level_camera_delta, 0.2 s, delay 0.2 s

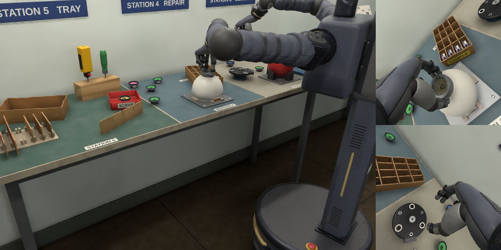R 277 331 1625, 0 100 0, -84 0 55, 57, tips 15 10 125, 24 83 126, 6 83 125, -10 40 66, -21 39 60. L 90 396 1315, 0 100 -1, 39 -1 -92, 52, tips 15 -12 124, 24 -80 125, 6 -80 125, -10 -42 56, -22 -42 51. Base. Camera 522, 0 45 90, 100 -1 0

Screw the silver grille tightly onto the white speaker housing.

R500500500500500500501t500500500i500500500m500500500r500500500l500500500 L499501500500578500485t500482497i499508499m500510498r500500501l500500500 B500500500
